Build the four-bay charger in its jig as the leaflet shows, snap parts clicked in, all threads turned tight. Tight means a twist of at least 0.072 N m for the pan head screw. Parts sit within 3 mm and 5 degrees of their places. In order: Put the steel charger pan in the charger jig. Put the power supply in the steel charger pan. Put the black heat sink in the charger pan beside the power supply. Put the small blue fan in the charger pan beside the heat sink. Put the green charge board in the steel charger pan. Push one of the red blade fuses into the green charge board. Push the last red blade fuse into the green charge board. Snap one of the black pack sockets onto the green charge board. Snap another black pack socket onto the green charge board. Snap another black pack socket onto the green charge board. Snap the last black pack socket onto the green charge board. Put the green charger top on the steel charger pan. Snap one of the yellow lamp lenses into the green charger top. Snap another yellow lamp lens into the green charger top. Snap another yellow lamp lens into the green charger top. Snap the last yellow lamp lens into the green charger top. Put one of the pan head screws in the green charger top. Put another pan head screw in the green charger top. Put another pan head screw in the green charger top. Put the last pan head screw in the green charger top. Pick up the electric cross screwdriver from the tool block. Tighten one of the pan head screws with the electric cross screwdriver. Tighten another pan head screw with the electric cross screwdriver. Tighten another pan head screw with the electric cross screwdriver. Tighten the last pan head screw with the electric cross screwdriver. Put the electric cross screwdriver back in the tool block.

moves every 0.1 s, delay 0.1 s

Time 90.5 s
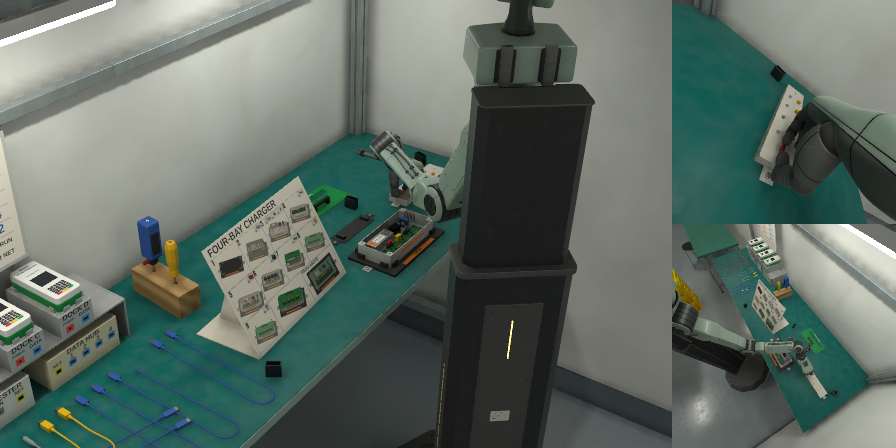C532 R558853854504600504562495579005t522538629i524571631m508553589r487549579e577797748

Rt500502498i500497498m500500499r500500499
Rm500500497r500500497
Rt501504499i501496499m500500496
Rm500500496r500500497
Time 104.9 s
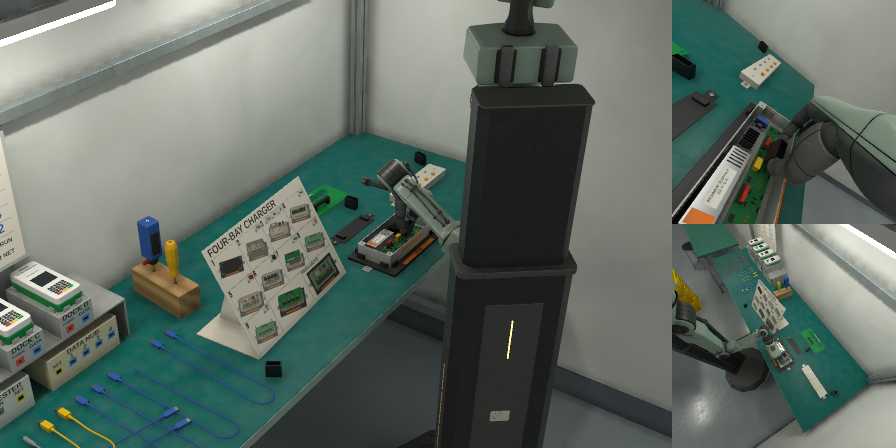C532 R558842791503600503558496581018t524530648i525580650m508554576r486552568e599809702

R501505500494499496500
R501506500495499496500
R500506500496499497500
R500506499
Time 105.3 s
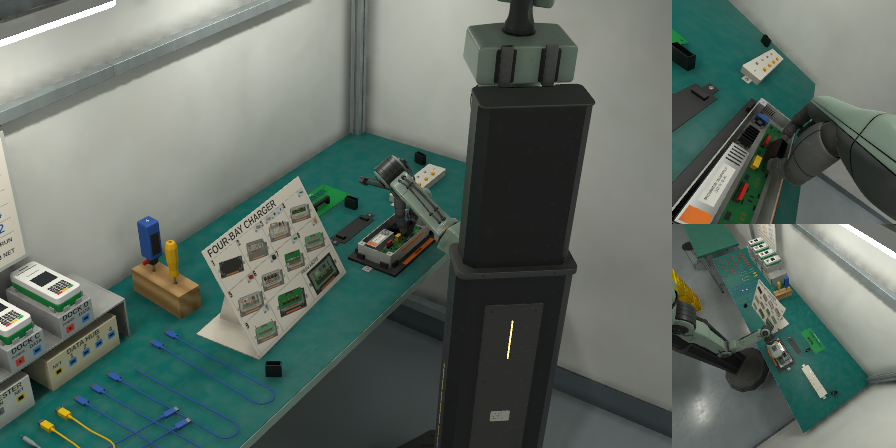C532 R559842791506600497557499582018t525530648i525580650m508554576r486552568e597809705

R501507499
R501511499
R500514499
R500515498
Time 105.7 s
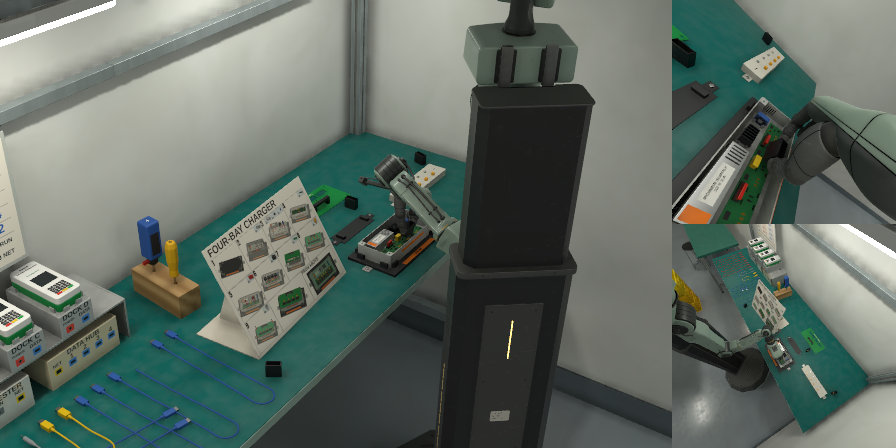C532 R559844791507600495557500582016t524532648i525580650m508554576r486552568e597809705

R499514498
R498514499
R500514499
Rt500534487
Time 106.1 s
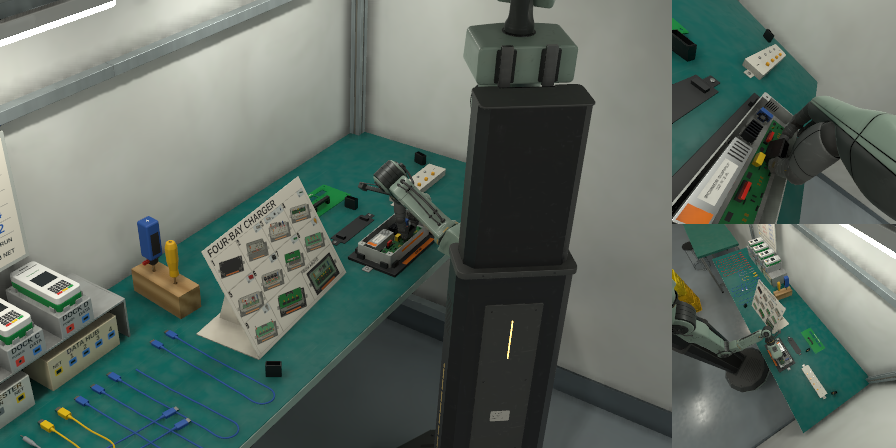C532 R559846791507600496557499582016t523532648i524579649m508554576r486552568e597809704

R500514498
hold
hold
R501516498
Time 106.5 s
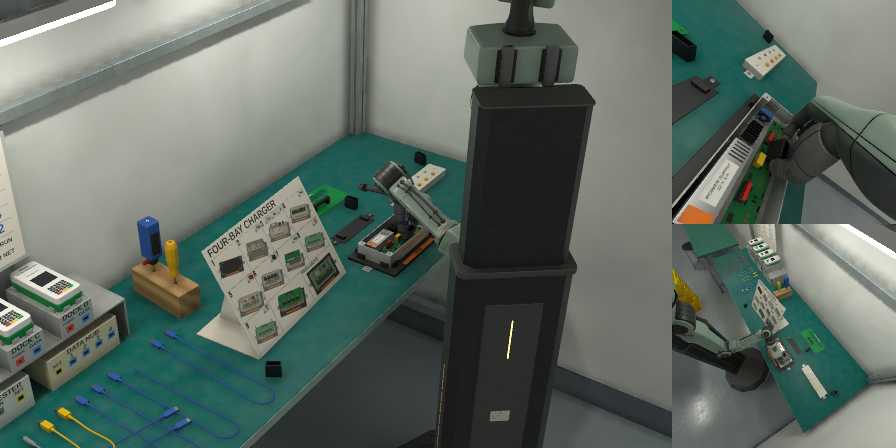C532 R559847791507600497558498582016t522531648i524579649m508554576r486552568e597809704

R501518497
R501518497
hold
hold
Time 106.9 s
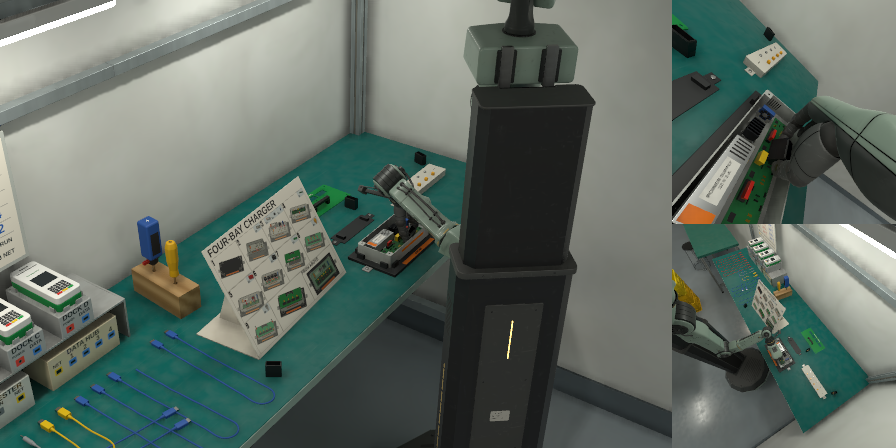C532 R559848791507600496558499582017t517530648i525579649m508554576r486552568e598809704

hold
hold
R500507499
R500503499499500499500
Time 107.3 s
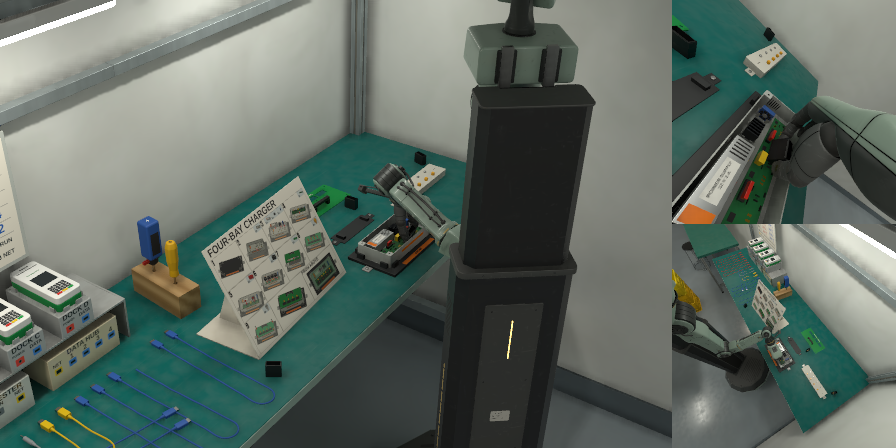C532 R559848791507600496558499582017t517530648i525579649m508554576r486552568e598809704

R500500500499501498500
R500497500498502497500
R500497501495503494500
R499498502493504490500
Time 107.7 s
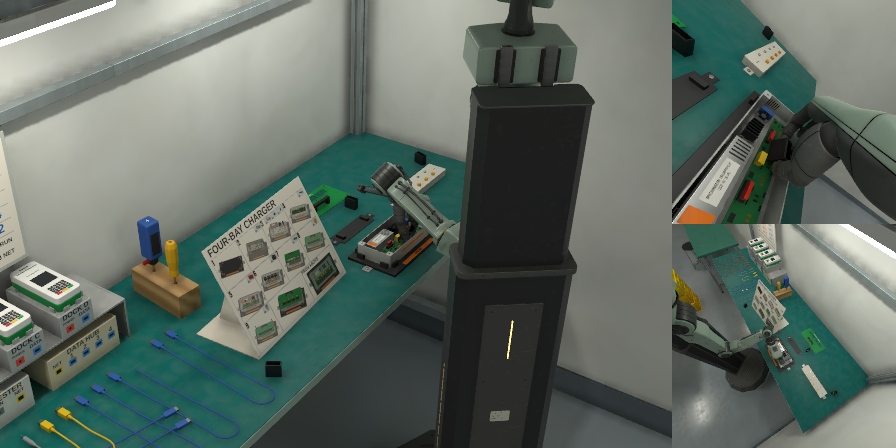C532 R559847790511599494559498580017t516530648i525579650m508554576r486552568e595809707

R499500502493505489500
R499500502493505490500
R500500501495503494500
hold
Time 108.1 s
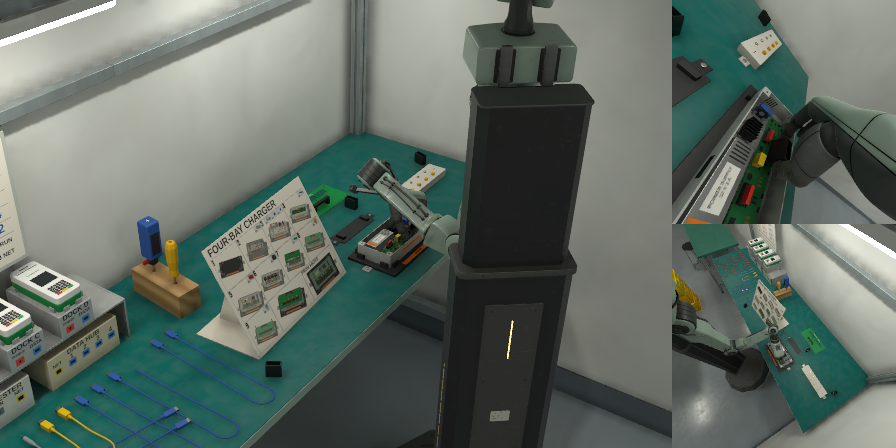C532 R559847791525595483565497576017t516530648i525579650m508554576r486552568e587808714

hold
hold
hold
hold
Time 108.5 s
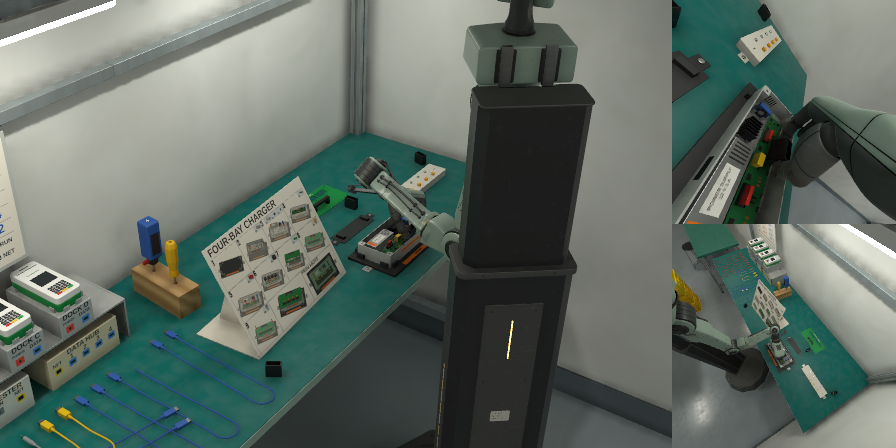C532 R560847791525595482565497576017t516530648i525579650m508554576r486552568e587808714

hold
hold
R499499499503502500500
R498499498504504500500
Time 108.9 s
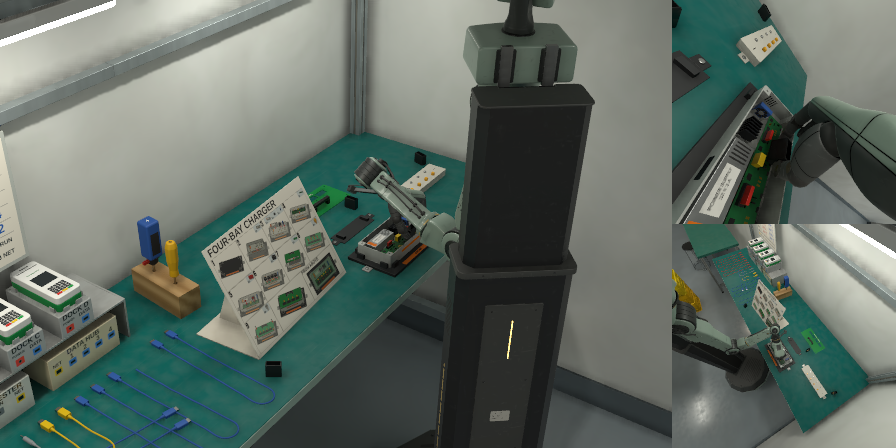C532 R559847791525595483566496575017t516530648i525579650m508554576r486552568e587808714

R498499499503503500500
R499500500
R500502500
R501504500
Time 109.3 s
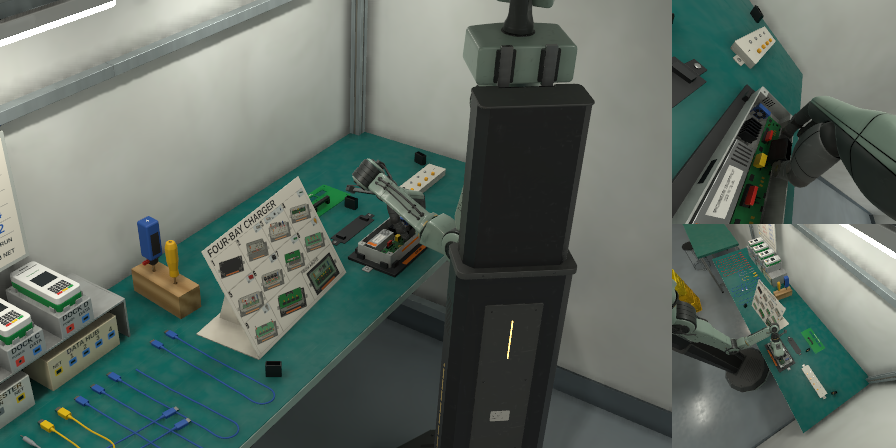C532 R559847790524596485568494573017t516530648i525579650m508554576r486552568e587808714

R501504500
R500504500
hold
Rt510536488
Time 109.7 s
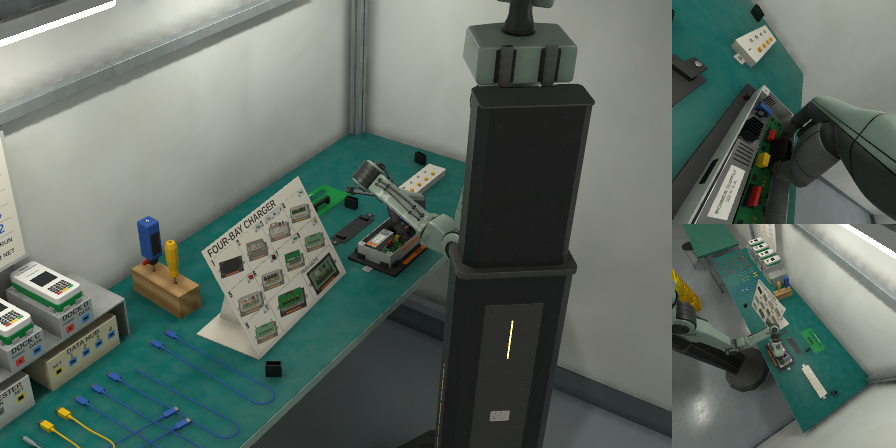C532 R559848790524596485568494573017t515530648i525579650m508554576r486552568e587808714

hold
hold
hold
hold
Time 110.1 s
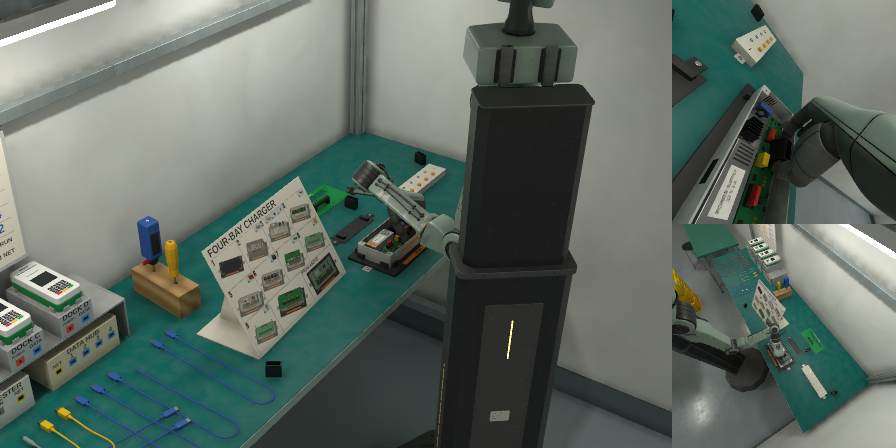C532 R559848790524596485568494573017t516530648i525579650m508554576r486552568e587808714

hold
R500501500t505519496i500481495
R500500500500500499500t499500500i500499500
R500500500t500499500i500501500
hold
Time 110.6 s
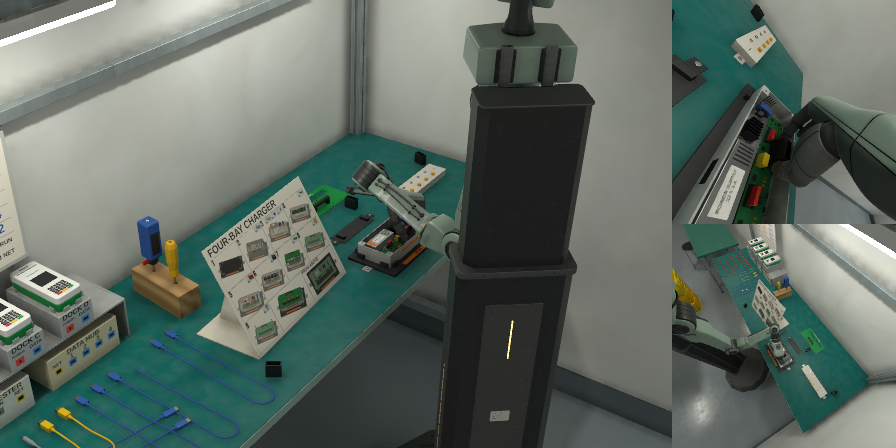C532 R559847791525596486568493573019t515529648i525580650m508554576r486552568e587808714

Rt501500500
Rt501500500i500501500
R500499500t501496500i500504500m500500501r500500501
R500499500501499501500t502493500i498509500m500499506r500498505
